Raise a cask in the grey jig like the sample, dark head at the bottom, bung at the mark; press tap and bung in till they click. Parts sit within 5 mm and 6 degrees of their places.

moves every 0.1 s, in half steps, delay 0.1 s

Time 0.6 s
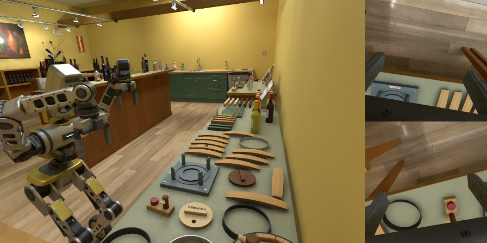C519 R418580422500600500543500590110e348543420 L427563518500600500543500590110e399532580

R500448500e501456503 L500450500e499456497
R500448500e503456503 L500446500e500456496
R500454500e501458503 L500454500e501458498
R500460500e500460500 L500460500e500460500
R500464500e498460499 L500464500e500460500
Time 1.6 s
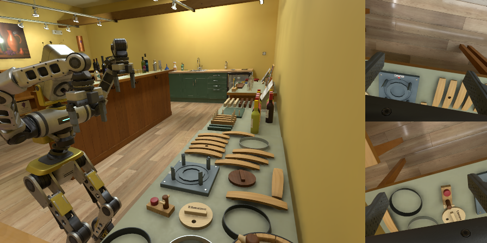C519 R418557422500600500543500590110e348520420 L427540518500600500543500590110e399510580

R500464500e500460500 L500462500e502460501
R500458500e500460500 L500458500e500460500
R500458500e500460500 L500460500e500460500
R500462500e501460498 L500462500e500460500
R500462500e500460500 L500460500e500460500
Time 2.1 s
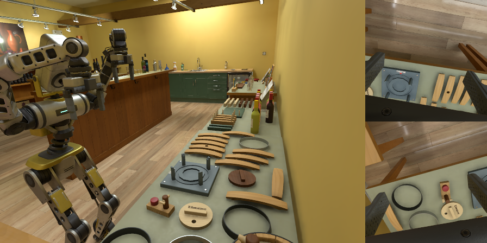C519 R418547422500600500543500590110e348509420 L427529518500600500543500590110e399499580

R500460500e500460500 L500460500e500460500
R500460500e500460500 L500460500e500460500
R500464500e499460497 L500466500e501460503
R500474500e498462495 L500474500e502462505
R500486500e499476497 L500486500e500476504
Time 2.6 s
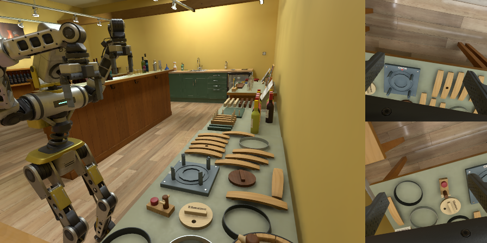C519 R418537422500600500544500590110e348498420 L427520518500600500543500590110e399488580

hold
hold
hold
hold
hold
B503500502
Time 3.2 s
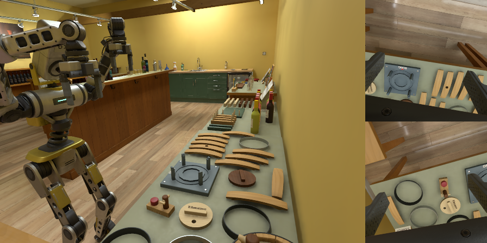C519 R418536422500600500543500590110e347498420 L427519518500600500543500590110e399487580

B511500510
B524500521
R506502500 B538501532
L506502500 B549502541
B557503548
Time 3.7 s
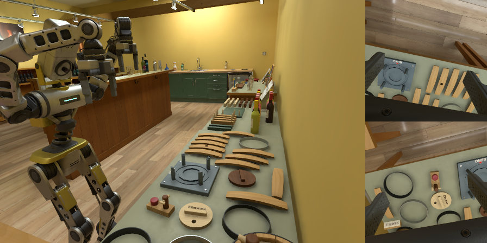C519 R440536425500600500535500594110e370498416 L440519521500600500535500594110e407487581

B561503552
R502500501 B562503553
B559503551
B553502546
B545502538
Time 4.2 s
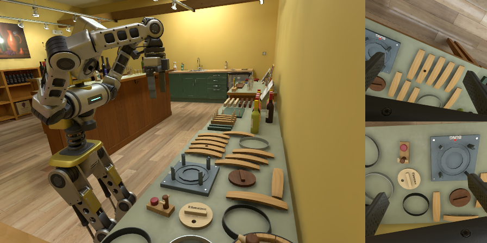C519 R490537439500600500515500599110e419498416 L470519533500600500515500599110e424487584

B534501529
B521500518
R494498498 L496498498 B508500507
B507500496
B518500487
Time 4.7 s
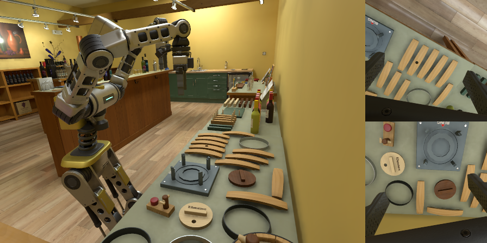C519 R500536442500600500512500599110e435498417 L477519535500600500512500599110e430487585

B533499479
R510506498 B545499472
B554499467
L501500498 B560498463
B563498461
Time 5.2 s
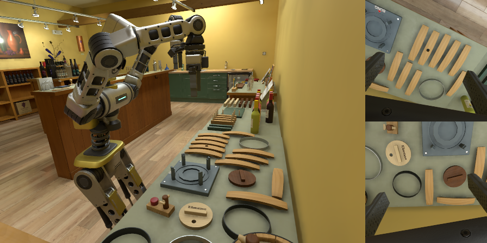C519 R517536426500600500522500598110e449498407 L504519521500600500522500598110e463487576

B563498460
B560498462
B555498465
B547498470
B537499477
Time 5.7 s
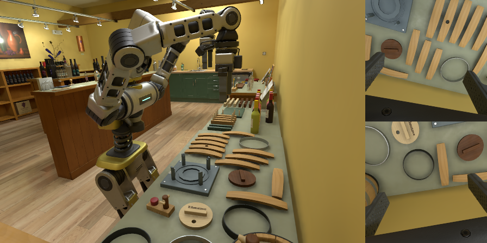C519 R538537400500600500536500593110e466498393 L539519496500600500536500593110e503487558

B524499485
B511500492
hold
hold
hold
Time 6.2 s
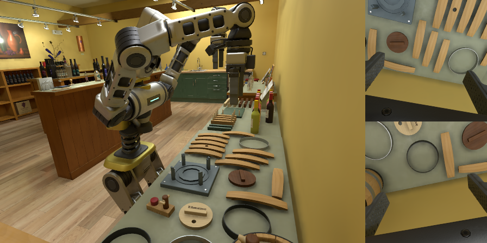C519 R539536397500600500538500593110e470498390 L542519493500600500538500593110e511487554

hold
hold
hold
R507506509506502496500 L506508492495498502500e516510504
R517514520515504491500 L512520477486496503500e528522510
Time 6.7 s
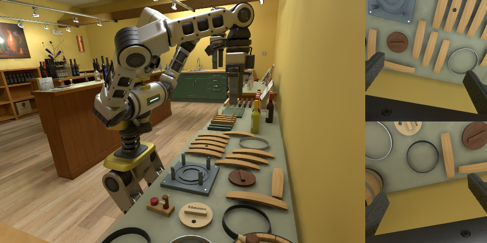C519 R541537398502600503539496592110e470498390 L543520491499600497537503593110e513488554

R533524536529510482500 L522540457473490508500e543538516
R545526554545516476500 L531552437460482513500e552550520
R555516571564526473500 L536560415446472521500e552556526
R559500581578536470500 L536558398434462528500e548560531
R555476575587546474500 L533540397427452539500e542562535
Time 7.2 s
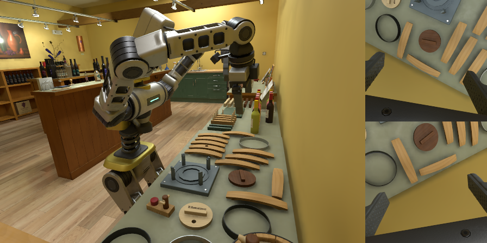C519 R553541413527586543549449571110e467506380 L551533473489590457514544589110e525501559

R548452561590550482500 L533520407428446548500e533562536
R541436541591550491500 L536500424432442554500e525560534
R535428519590548497500 L542486442437442558500e519556532
R528428496588546502500 L545476460442446560500e514550530
R522432479584542507500 L549474475448448561500
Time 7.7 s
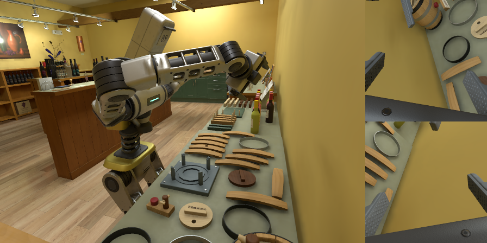C519 R563525422562531573558420485110e459518368 L561533454492542410445574539110e532516568

R518438467580538512500 L554476490453450560500
R515448459576534515500 L557478504457454560500
R510458450572530515500 L559482514461458557500
R508466445567528515500 L559486520463462556500
R507474442563526516500 L556492526464464554500
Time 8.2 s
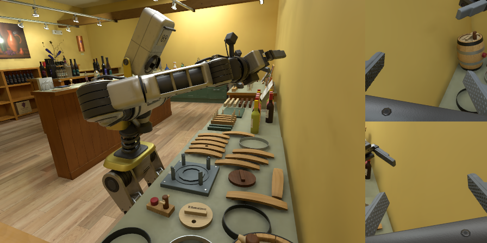C519 R567512410582493557551461423110e453527362 L576528455519507402408535484110e533526574

R504482443561524515500 L554498531467464553500
R501490442560522517500 L552504535467466551500
R499496441560522517500 L552506537468468550500
R497502440558522516500 L549512543470468550500
R497510440558520518500 L548518546469470552500e496534516
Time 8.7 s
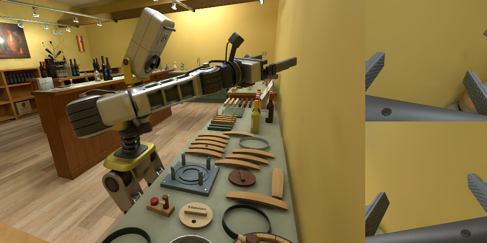C519 R567510393594481527531524408110e448535358 L592530466552496415417474451110e532535578

R494516441558518518500 L543524546467470551500
R492524442558520516500e486538492 L542530550468468550500
R488530441560522517500e488540493 L537534552467468551500
R485538442561520519500 L533540555467468553500
R482544445561522519500 L528546557467466553500
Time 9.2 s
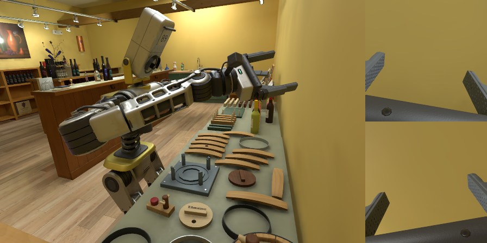C519 R564517378599489502510570429110e443543357 L602538479573503432453429447110e531543582

R479552448564524518500 L525554560466464555500
R473562452569526521500 L516560561464462559500
R468572456571526523500 L506566563464460561500
R462582462572530524500 L495572563464458561500
R455590468575532527500 L485576565465454563500
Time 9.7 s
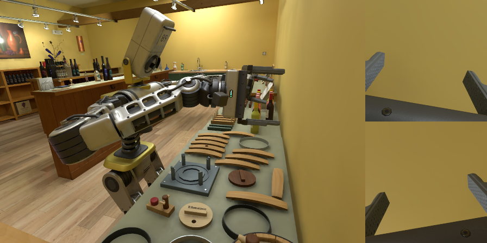C519 R555537365595519476479598495110e437547356 L604557498585533459524406474110e528546585

R445596477577536528500 L471582564464450565500
R436602488576540530500 L457582560463448567500
R426604499573542533500 L441582558467446568500
R417604511571546537500e489504500 L425578555470444570500e486494512
R406600523570550540500e480494500 L407572552474440572500e485492511
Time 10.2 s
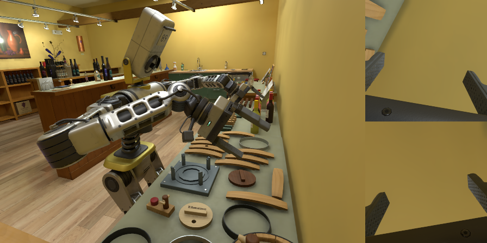C519 R538562364575560471467571562110e431549356 L591577512568570480573435522110e524546589

R395594532566550543500 L394562546479438571500
R387584541560552547500 L380548543485438572500
R381576550554554551500 L373534538492442570500
R380560554545552552500 L382518533499450560500
R385542551537548550500 L398506526503458549500
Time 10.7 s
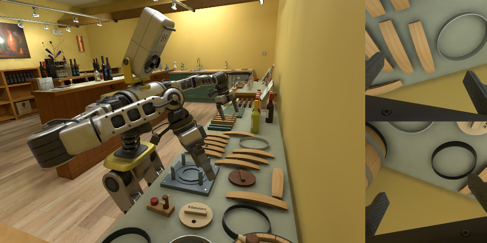C519 R504585377524597490494512599110e426548356 L557588525515599497569491572110e521546592

R404526542527540544500 L425498518504470536500e491490505
R428516532518528536500 L451496512503482525500
R455508520510516524500 L476498505502492512500
R478502510506508511500
R492500503 L500500500
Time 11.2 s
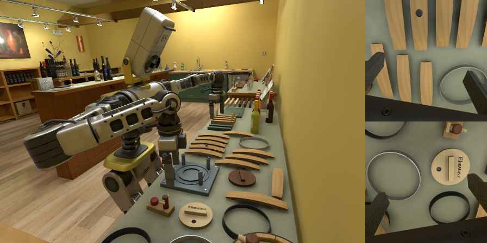C519 R489588383500600500512500599110e424548356 L548588527501600500561500580110e520545593

hold
R500500500500500500500
hold
R500500500499502502500
R496496498499506502500
R486496496497514503500
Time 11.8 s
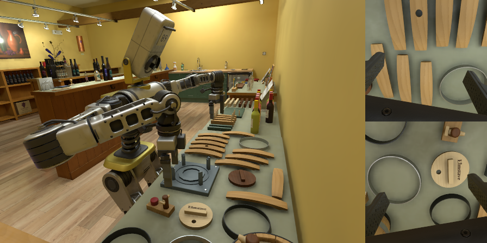C519 R489587383499600500514500599110e424548356 L548588527501600500561500580110e520545593

R471518492492532508500
R455548488487550510460
R443578485484562513460
R440596483480568511460
R443600485481562509462
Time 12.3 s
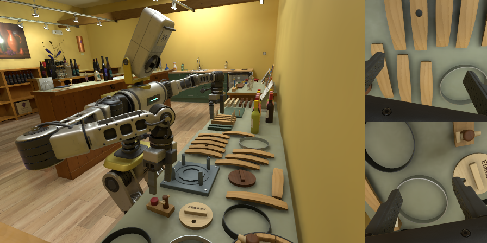C519 R475605380486598489561517577043e417550357 L548588527501600500561500579110e520545593

R453592487482550506500
R471570492488532503500
R484548496493518501500
R494526500497508501500
hold
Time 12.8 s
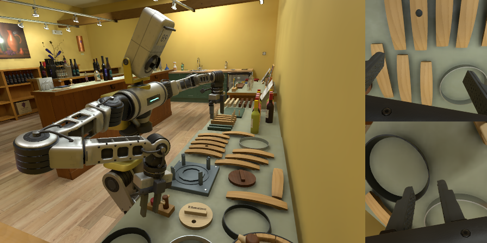C519 R469620378481597485576525560032e415552358 L548588527501600500561500579110e520545593

R500500500
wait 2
R500512500 L502494490499504502500
R498526499 L505488474499508502500
R495546496 L510494446500520500500
R493560495 L516506420501532498460
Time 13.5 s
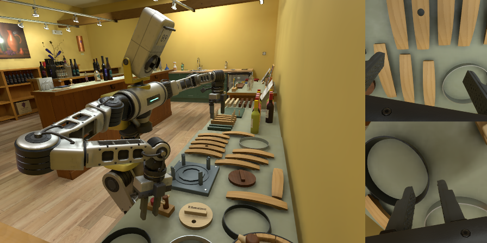C519 R469625378481597485576525560032e415553358 L549586521500600500567500575110e525544588

R490564492 L521524394500542500460
R490558492 L522536375502548501460
R492544492 L524544367500552500475
R493530495 L524548367498552499500e559508380
R496516498 L524552371498552499500
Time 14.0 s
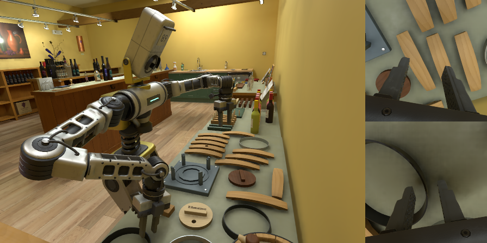C519 R466638376480597485576525560032e417556358 L554595492500600500590500543046e544544560

R498506499501502498468 L524554371498552499500
R500502500 L523558373500550500500
R500500500500500500500 L523560379500548500500
L521556398498540499500
L517550423499530497500
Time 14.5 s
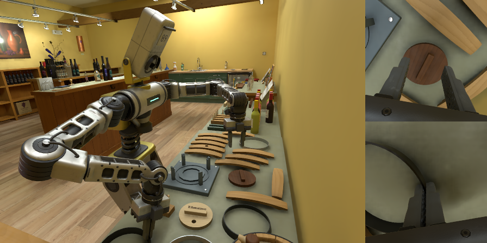C519 R466640376481597485576524560003e416556358 L560611456499600501600501495046e549552527

L511538453499518497500
R500498500 L506526476498510499500e496506474
R500486500 L503512493
R500472500
R503454503
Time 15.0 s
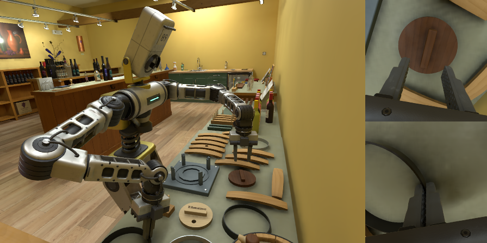C519 R466638376481597485576524560003e415555358 L561617449499600500599501486046e548554519

R506442511
R516436533499498502500 L502500501
R531434561499494502500
R549442590500492500500e591514486
R559452612500492500500
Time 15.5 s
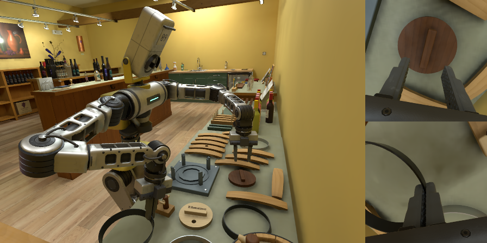C519 R471622386481597485575524562003e425555356 L562617449500600500599500486046e548554519

R563460622499492502500
R565470629500490500500
R567478630500490500500e677506553
R567484630500490500500e671472572
R567488630500490500500e655470591
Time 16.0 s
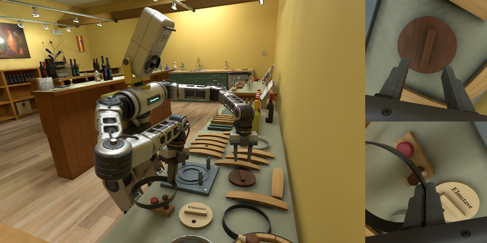C519 R491613423483597483569525569003e471558367 L562617449500600500599500486046e548554519

R568492633500490500500e637466608
R568496633502490501500e615472618
R569498631502490501500
R566502626503490499500
R561506617501490498500
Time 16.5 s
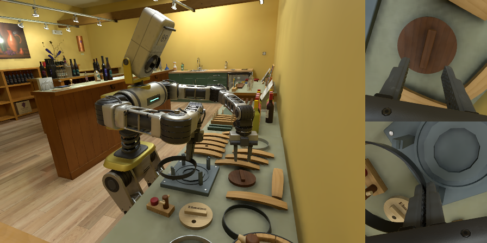C519 R507612454484597481562525574003e500553398 L562617449500600500599500486046e548554519

R550508593
R537510568500496500500
R523510538502496501500
R511508515
hold
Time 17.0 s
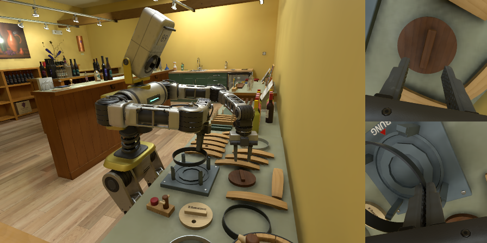C519 R517614474485597481559524577003e505555415 L562617449500600500599500486046e548554519

hold
hold
R502508501 L502510501
R502518501497500501500 L502524501500502500500
R503534499 L503546499
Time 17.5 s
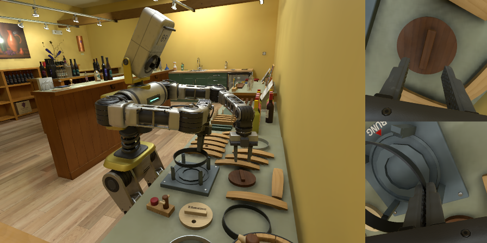C519 R518617474485597480559525577003e505556415 L562621449500600500599500485046e548556519

R503546499497500501500 L503562499
R500552500 L501566498
R500550500 L500558500
R500544500 L500544500
R500538500e498514506 L500530500
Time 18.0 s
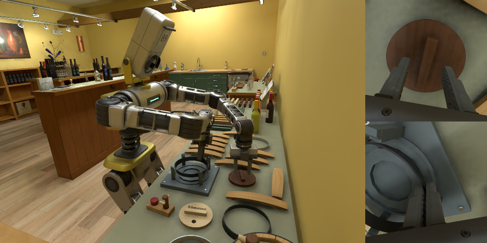C519 R518630473485597480558525577003e505563417 L562635449499600500599501485046e546564517

R500530500e498508504 L500516500
R500522500 L500506500501500498460
R500512500 L500502500500500500460
R500506500 L498500499500500500467
L500500500
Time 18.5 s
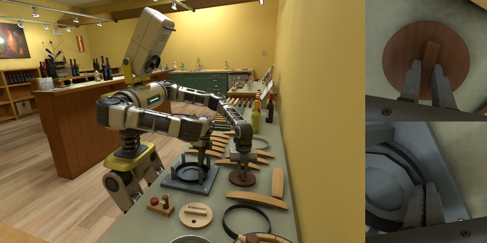C519 R518635474485597480559525577003e504565418 L562637449500600500599500485015e546565517

R500502500500500500510
hold
L500498500
L500486500
L500470500e506478502
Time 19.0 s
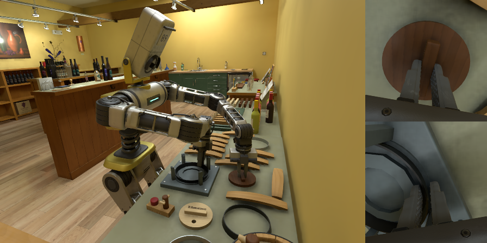C519 R518635473485597480559525577013e504565418 L562636449500600500599500485015e546565517

L500462500
R500496500 L500458500
R500486500 L497456501
R502470501 L496452500
R502448501 L490446502500502500500
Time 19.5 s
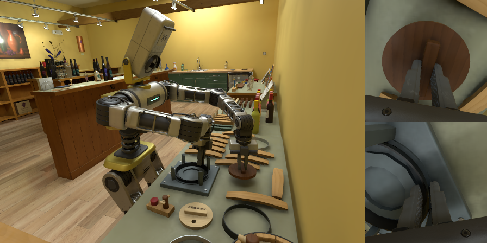C519 R518632474485597480558525577013e505564417 L562625449500600500599500485015e547558519

R501430498 L486440503
R495424485502498501500 L477440503500502500500
R490422467503494499500 L470444505500504500500
R480420433505488498500e483452421 L462448503500506500500e502472512
R471422403507484499500e465452392 L456456507500506500500e502470510
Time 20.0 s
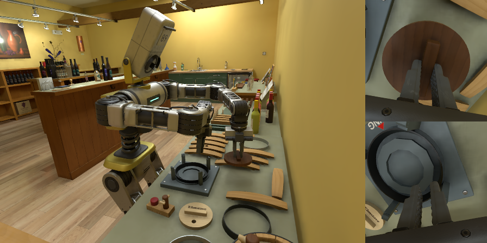C519 R515609463487598482554522581013e503553407 L554608450501600500598499481015e548551522

R465432383509482499500e445462373 L449464509502506501500
R460444374510480498500e423472370 L442472508501506503500e500488504
R457454369510478498500 L438480509499508502500e500492504
R458462367510478498500 L437486510500508500500e500492504
R457470365510478498500 L437492510500508500500e500496500
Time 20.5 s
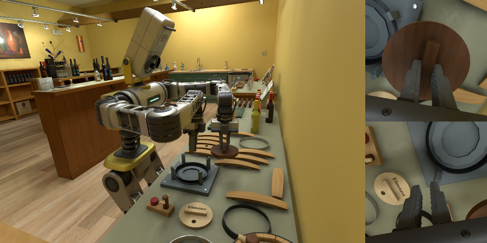C519 R504595429493599490538512592013e480546373 L538602453500600500597500475015e549547524

R456478362510478498500 L437498510500508500500e500500500
R456484362510476498500 L437504510500508500500e499500493
R457488365508476497500 L437508510500508500500e498502488
R460494373508480497500 L438510509499508502500e498504488
R465502388506482496500 L437516510501508503500
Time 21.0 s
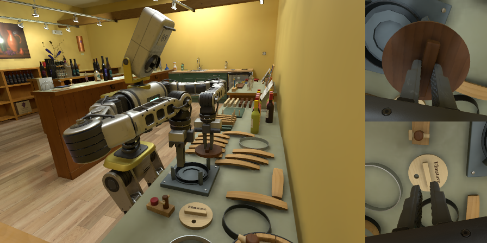C519 R494592397498600497520503598013e437547356 L522604456501600500595499468015e549547523

R473510415503486497500 L439520511502508501500
R483514443503490497500 L442520508500506500500
R493512471 L451520508500506500500
R498506490 L461520505
L475516503499502502500
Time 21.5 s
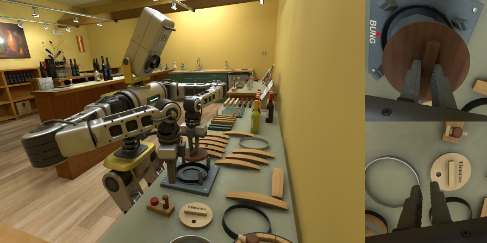C519 R489594383500600500513499599013e423548356 L508609458501600500593500463015e548550518

L486510503499502502500
L495504502
hold
hold
L502508501
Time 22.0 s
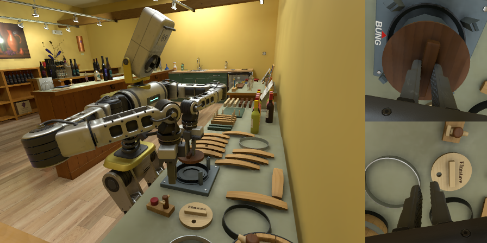C519 R489594383500600500513500599013e423548356 L506611458500600500592500462015e548551517

L502520501501500498500
L500534500
L499546502
L499552502
L500550500
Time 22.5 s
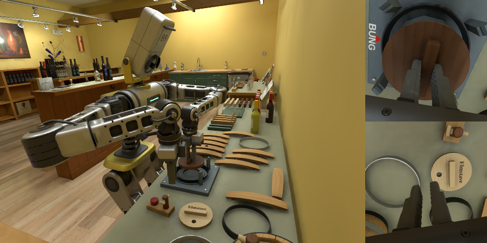C519 R489594383500600500513500599013e423548356 L506621459500600500593500462015e547557517

L500544500
L500536500
L500528500
L500520500
L500512500
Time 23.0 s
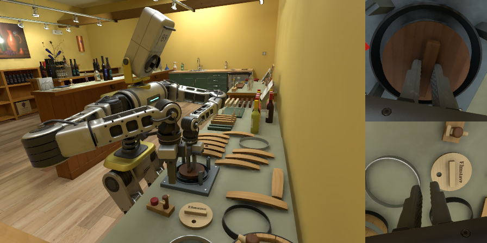C519 R489594383500600500513500599013e423548356 L506630459500600500592500462015e546562517

L500506500
hold
L503502499500500500517
hold
hold
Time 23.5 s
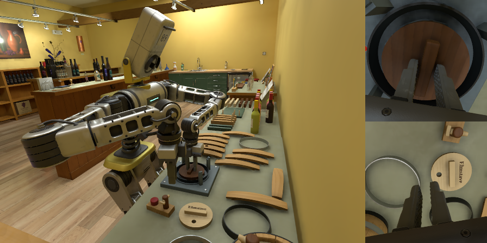C519 R489594383500600500513500599013e423548356 L506631458501600500592500462032e546563517

hold
L498498499
L498486499e503482497
L499468502e503474497
L505450504
L512438512500496500500
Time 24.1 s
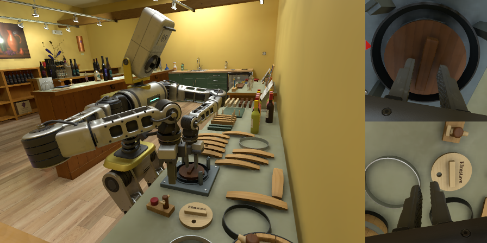C519 R489594383500600500513500599013e423548356 L507623459501600500593499462032e547558517

L532448531501490498500
L553464550501486498500
L578478572502480496500
L595484588502476496500
L604490598502474496500
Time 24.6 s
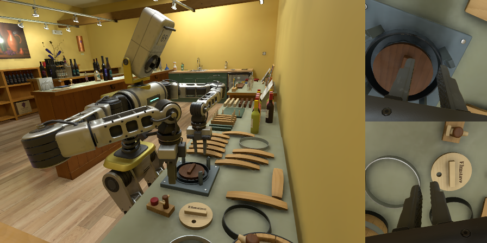C519 R489594383500600500513500599013e423548356 L523615474503600501597497477032e549552540

L605492601502472496500
L607496602500472496500e463484619
L607500602500472496500
L607502602500472496500
L607506602502472496500
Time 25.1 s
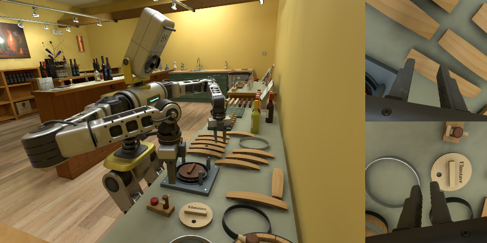C519 R489594383500600500513500599013e423548356 L552614501506600501600494503032e539549571

L607508602500470494500
L606510599500472494500
L596514591500476496500
L583516576500478496500e490498513
L559520555500484496500
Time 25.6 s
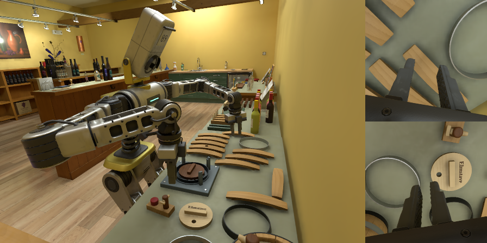C519 R489594384500600500513500599013e423548356 L579618526509600503596491527032e531550582

L536518533500490496500
L517514516
hold
hold
hold
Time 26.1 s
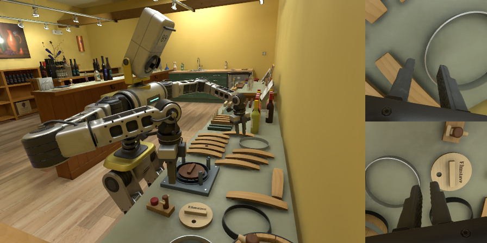C519 R489594383500600500513500599013e423548356 L584620531510599503594489531032e531551582

hold
R508494501500492500500 L503510499
R519488506500480500500 L504524502
R538492512500462500500 L506546502
R557498520500442500540 L507562503
